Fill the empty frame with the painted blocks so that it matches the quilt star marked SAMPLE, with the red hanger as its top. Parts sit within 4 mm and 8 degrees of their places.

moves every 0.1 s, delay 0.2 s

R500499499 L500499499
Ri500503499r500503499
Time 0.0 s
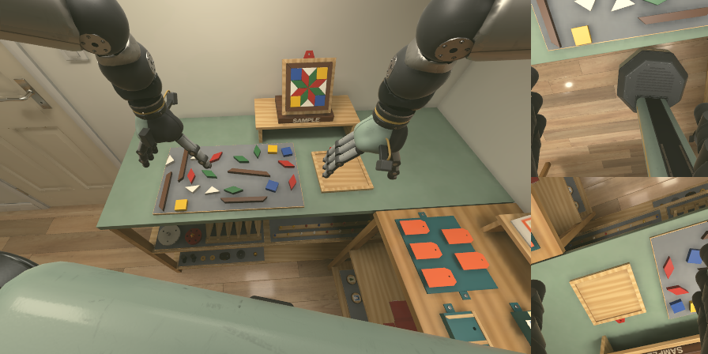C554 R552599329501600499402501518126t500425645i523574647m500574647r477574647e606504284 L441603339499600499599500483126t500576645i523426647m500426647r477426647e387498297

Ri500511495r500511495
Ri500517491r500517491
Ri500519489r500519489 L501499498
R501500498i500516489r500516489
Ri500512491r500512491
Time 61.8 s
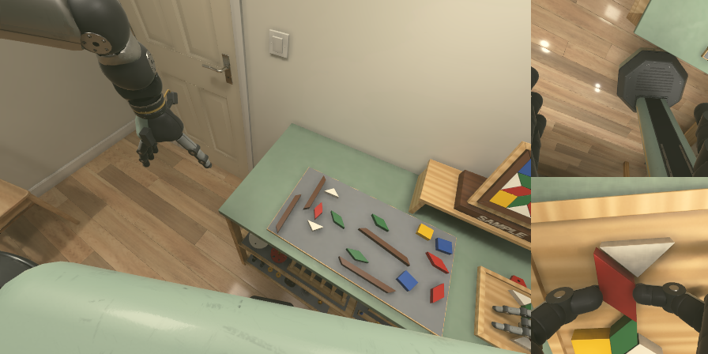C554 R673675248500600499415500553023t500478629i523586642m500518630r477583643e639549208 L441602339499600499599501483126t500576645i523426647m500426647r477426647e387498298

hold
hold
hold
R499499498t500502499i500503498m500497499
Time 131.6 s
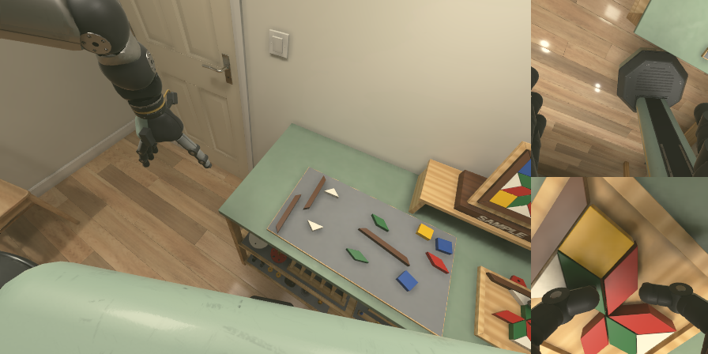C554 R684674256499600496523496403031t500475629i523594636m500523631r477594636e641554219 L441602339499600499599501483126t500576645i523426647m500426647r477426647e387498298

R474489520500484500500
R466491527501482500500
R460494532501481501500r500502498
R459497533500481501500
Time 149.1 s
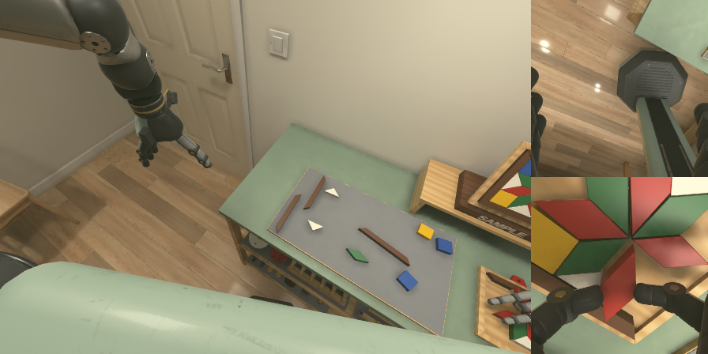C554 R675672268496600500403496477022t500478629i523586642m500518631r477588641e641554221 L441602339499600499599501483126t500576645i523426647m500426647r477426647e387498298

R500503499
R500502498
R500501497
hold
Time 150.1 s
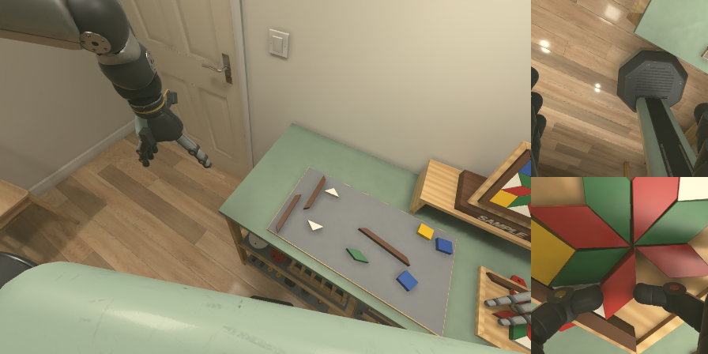C554 R676675267496600500403496477022t500478629i523586642m500518631r477588641e641555222 L441602339499600499599501483126t500576645i523426647m500426647r477426647e387498298

Ri500498501
Rt500499500m500502500
R499498500t500496500i500506496m500505500r500507495
R499494500t500493500i500512492m500508500r500511492
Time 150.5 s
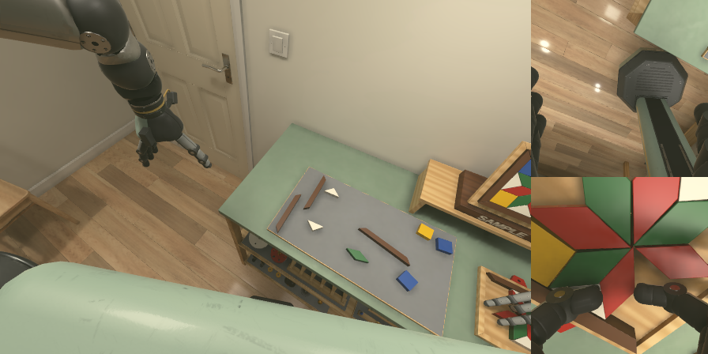C554 R676676267496600500403496477024t500478629i523585642m500519631r477587641e641556222 L441602339499600499599501483126t500576645i523426647m500426647r477426647e387498298

R499489500500499500500t500491501i500511492m500510500r500510492
R498485501499495500500i500509493r500509493
R495485504499488499500r500506495
R490486510498477498500t500498500
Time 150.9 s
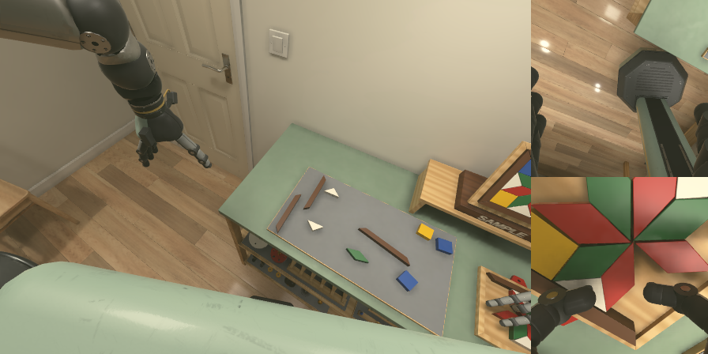C554 R676673267496600500403496476039t500471629i523596635m500528631r477597634e641555221 L441602339499600499599501483126t500576645i523426647m500426647r477426647e387498298

R487488516496468497500i500504497
R483492521495463496500i500504497
R480495524496461496500i500504497
R479497523497462495500i500504497
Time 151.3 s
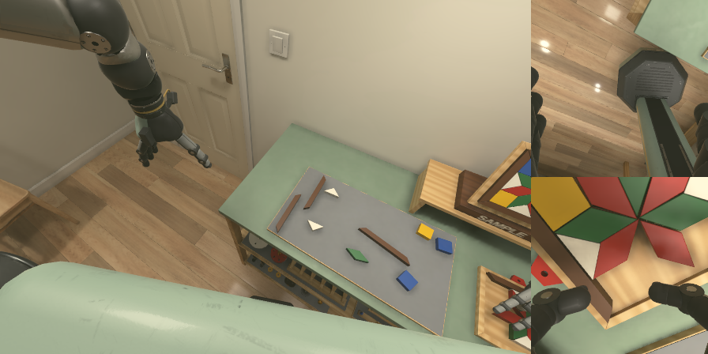C554 R672668273500600495419497442045t500468629i523598633m500530631r477602630e642554222 L441602339499600499599501483126t500576645i523426647m500426647r477426647e387498298

R479499523497461495500r500500499
R479499523498460494500
R479500524500461494500r500501499
R479500523501461494500i500502498
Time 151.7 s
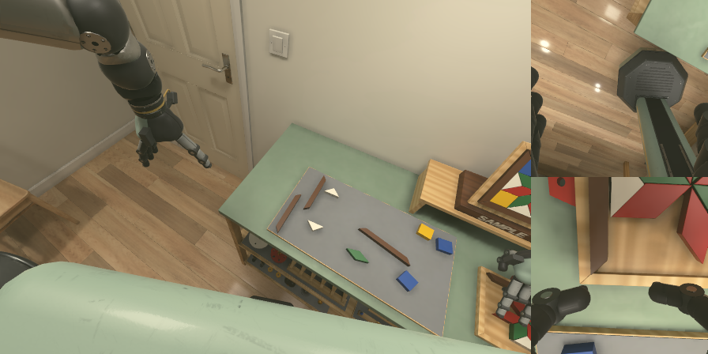C554 R664667283511599493465497407045t500468629i523601630m500530631r477601631e642556226 L441602339499600499599501483126t500576645i523426647m500426647r477426647e387498298

R479500523501461494500r500503498e501499506
R480500523502461494500r500503497
R480499523503461494500r500502498
R479500521503461495500
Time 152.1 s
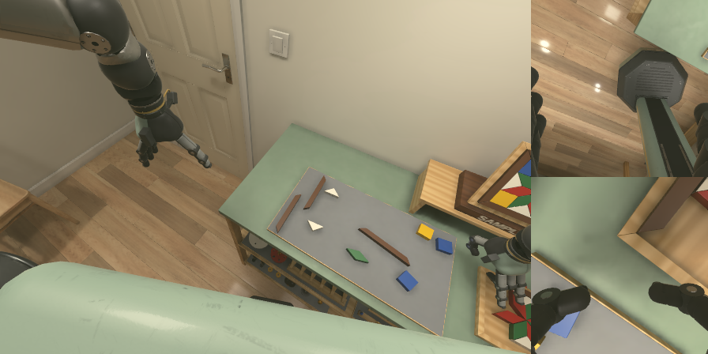C554 R655668294520598504522499403045t500468629i523601631m500530631r477601631e642557228 L441602339499600499599501483126t500576645i523426647m500426647r477426647e387498298

R481499522504461496500
R484499519505462496500
R487500515505464497500
R491499510504473498500
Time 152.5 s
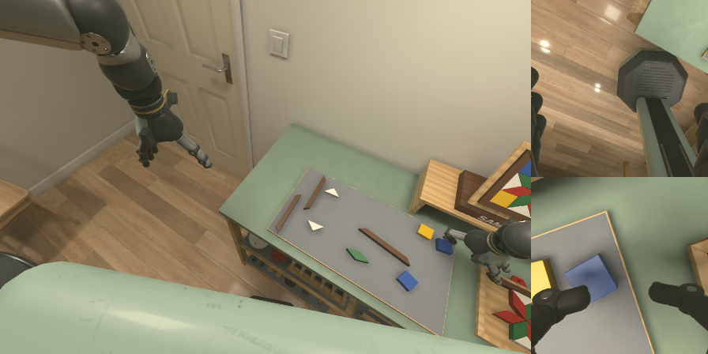C554 R647668304520596521572500431045t500468629i523601631m500530631r477602629e642557228 L441602339499600499599501483126t500576645i523426647m500426647r477426647e387498298

R494499506503483499500
hold
R498499500501498500500
hold
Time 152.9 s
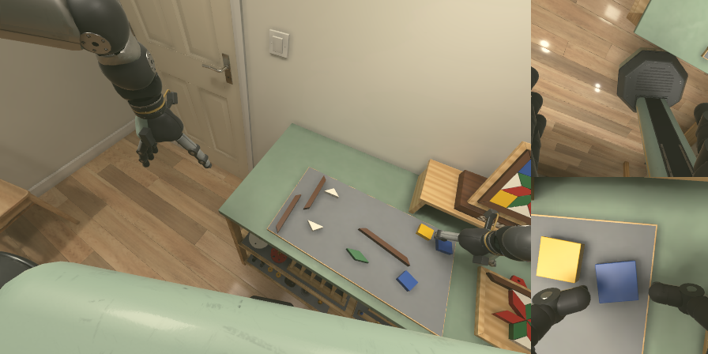C554 R644668309513594531592500460045t500468629i523601631m500530631r477602629e642556225 L441602339499600499599501483126t500576645i523426647m500426647r477426647e387498298

R499499499500500500500
R500500499
R500506500
R499512500
R498515500500500499500
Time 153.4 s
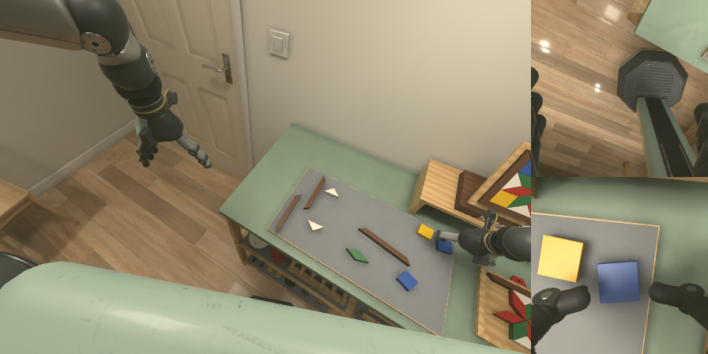C554 R644668309513594532592500461045t500468629i523601631m500530631r477602629e642556225 L441602339499600499599501483126t500576645i523426647m500426647r477426647e387498298

R499514499
R500510499
R499507499
hold
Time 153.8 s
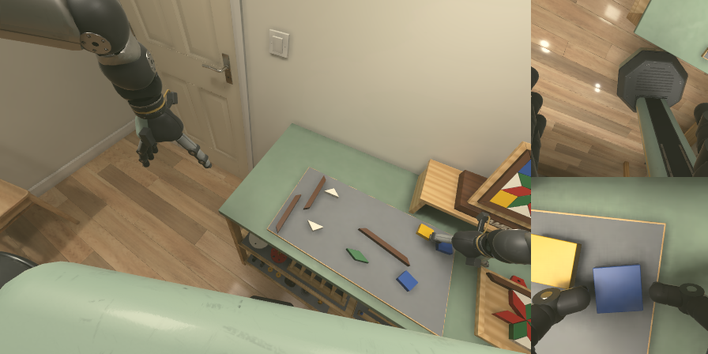C554 R644674309514594531592500461045t500468629i523601631m500530631r477602629e642559227 L441602339499600499599501483126t500576645i523426647m500426647r477426647e387498298

hold
R499499499
hold
Rt500504500i500502498m500498500
Rt500507500m500495500
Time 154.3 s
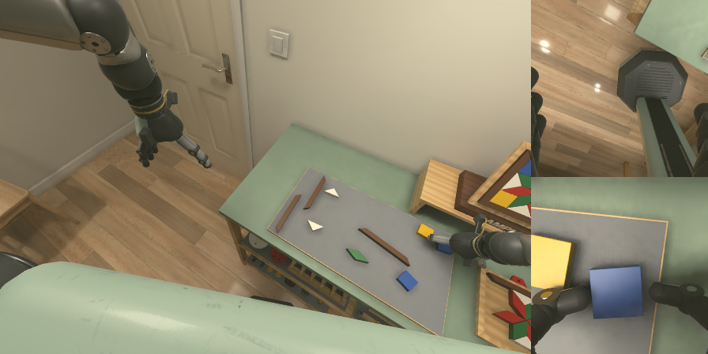C554 R644677309514594532592500461045t500468629i523601631m500530631r477602629e642559228 L441602339499600499599501483126t500576645i523426647m500426647r477426647e387498298

Rm500495500
Rm500495500
Rt500499499m500499499
Rt500500498i500501499m500496498r500498502
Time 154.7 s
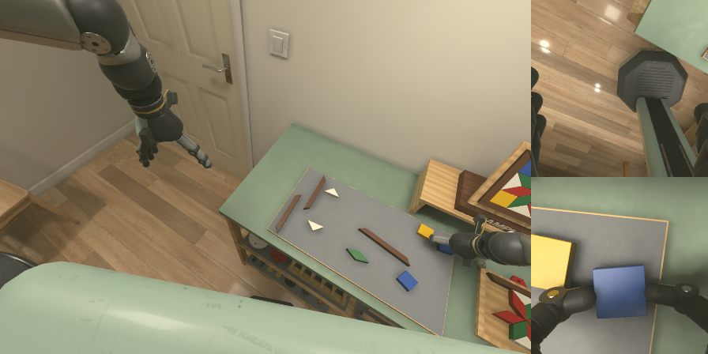C554 R644677309514594532592500461036t500473630i523600631m500527631r477602629e642560228 L441602339499600499599501483126t500576645i523426647m500426647r477426647e387498298

R499498499t500501498i500497502m500494497r500494505
R499495499t500502499i500495504m500496499
R499490500t500503499i500495504m500496499r500494505
R499486499m500498500r500494505
R499485498500501500500t500502500i500501499r500494504
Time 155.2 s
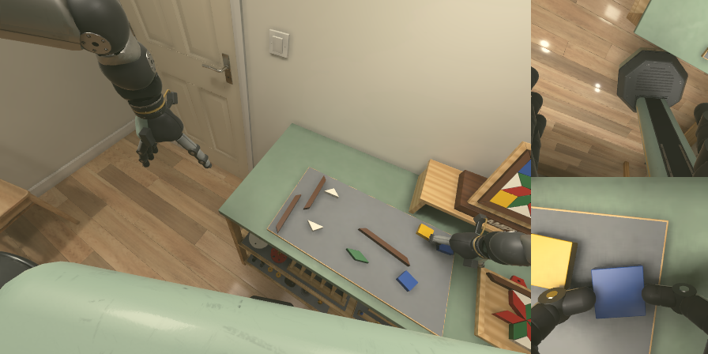C554 R644676309514594532592500461035t500472629i523595635m500525630r477598633e642559228 L441602339499600499599501483126t500576645i523426647m500426647r477426647e387498298

R501486495500504500500i500503498r500499501
R504487490500509500500m500497499
R508491480500517500500t500502499r500500499
R513494471500525500500r500502499
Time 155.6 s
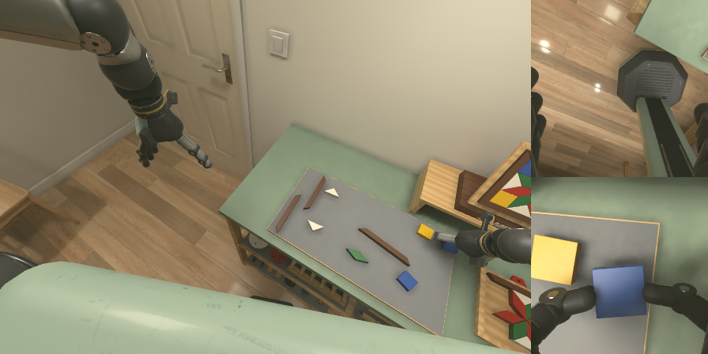C554 R644671308514594531591500460035t500473629i523592638m500525630r477592638e642557225 L441602339499600499599501483126t500576645i523426647m500426647r477426647e387498298

R518498461500529500500r500501499
R521500456500530500500r500498501
R522501452500531500500
R521501453500531500500t500503499m500496499r500497502
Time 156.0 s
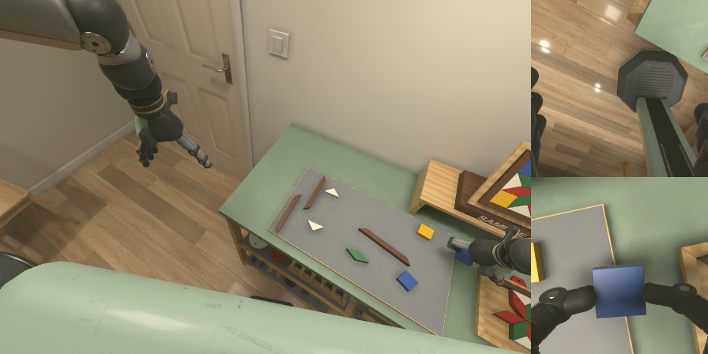C554 R650668296524594525572500431035t500473629i523594636m500525630r477594636e641553219 L441602339499600499599501483126t500576645i523426647m500426647r477426647e387498298

R522501452500531500500m500495499r500497502
R522501454500530500500i500499501m500495498r500495503
R523501453500531500500t500504499i500498501m500494498r500495503e498496487
R523501453499531500500i500498502r500495503
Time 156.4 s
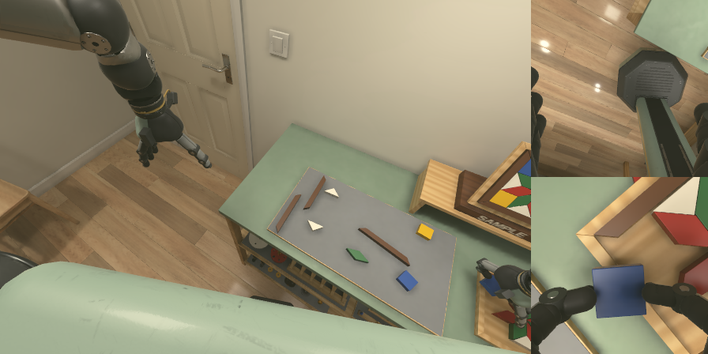C554 R660669276532594512534500406034t500473629i523595636m500525631r477591638e640549212 L441602339499600499599501483126t500576645i523426647m500426647r477426647e387498298

R523500455500530500500i500498501r500496502
R522501454500530500500t500503499i500496502m500495498
R520501459500530500500
R516500467500528500500t500504499i500495503m500494498
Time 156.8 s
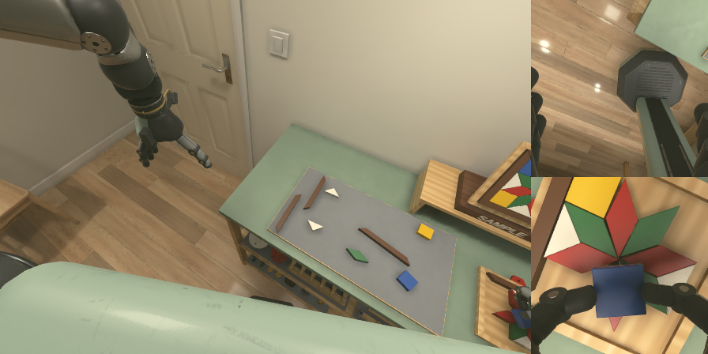C554 R670669256534594496489500401034t500473629i523592638m500525631r477585642e639547207 L441602339499600499599501483126t500576645i523426647m500426647r477426647e387498298

R511499477499521500500i500494503
R506499486499513500500m500495498
R502499494500506500500t500503498i500498501r500501500
R499499498t500502499i500503499m500496499r500503498
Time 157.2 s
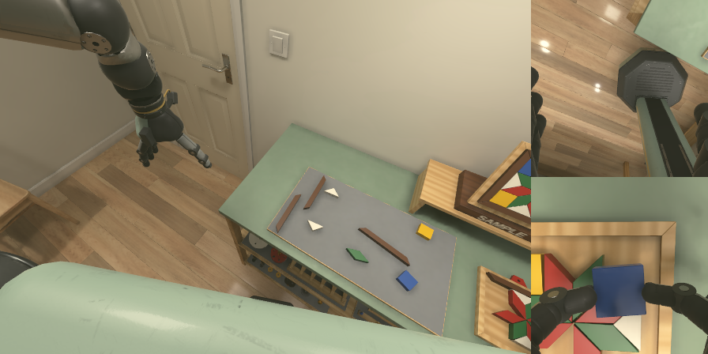C554 R678670241530594483451500413034t500473630i523586641m500525631r477583642e639546207 L441602340499600499599501483126t500576645i523426647m500426647r477426647e387498298

Ri500505498r500505497
Ri500504497r500505497
R499500499i500503498r500504498
R500504499499500499500
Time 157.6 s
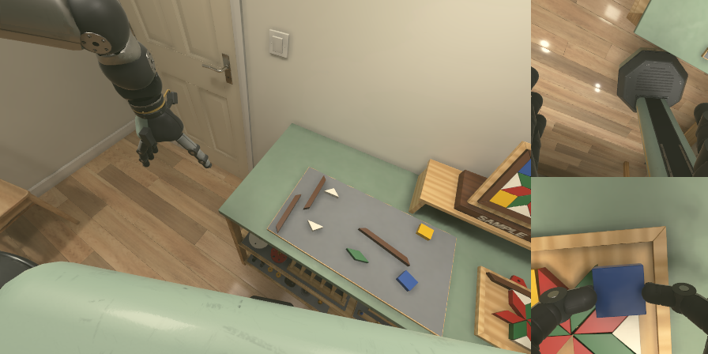C554 R678670239529594481446500416034t500473629i523587641m500525631r477586641e639546207 L441602339499600499599501483126t500576645i523426647m500426647r477426647e387498298

R500508499
R500509499
R500507499
R499505500
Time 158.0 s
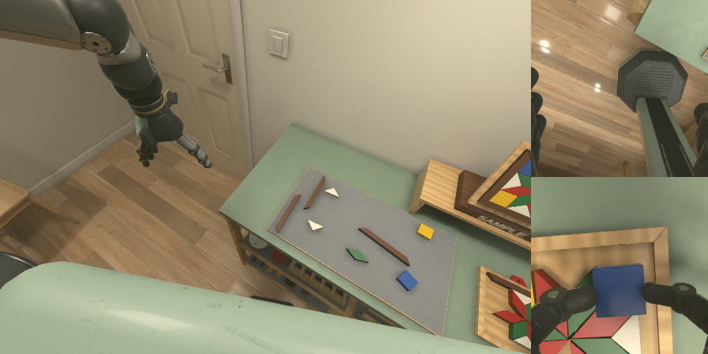C554 R678672239529594480446499416034t500473629i523590639m500525631r477590639e639547209 L441602340499600499599501483126t500576645i523426647m500426647r477426647e387498298

R498503500
R498502501
R499501501
R499500501
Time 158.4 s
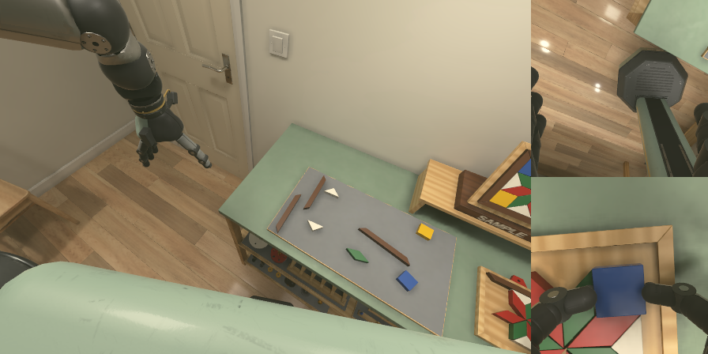C554 R678675239529594480446499416034t500473629i523590639m500525631r477590639e640549210 L441602339499600499599501483126t500576645i523426647m500426647r477426647e387498298

hold
hold
hold
Rt500501499m500498499
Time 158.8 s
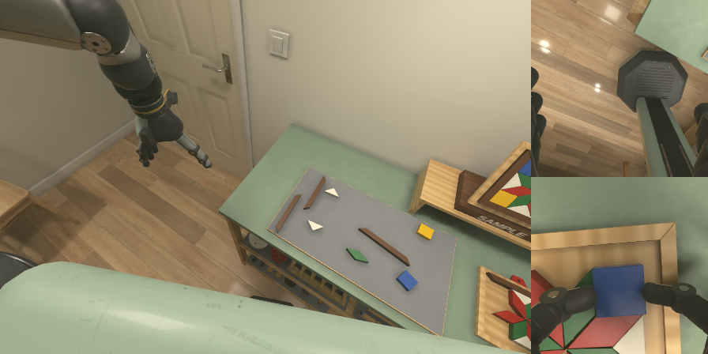C554 R678676240530593480446499416034t500473629i523590639m500525631r477590639e640549211 L441602339499600499599501483126t500576645i523426647m500426647r477426647e387498298

Rt500501500m500499500
R499500499t500499500m500501500
hold
Rt500498500m500502500
R499498499t500497500m500502500
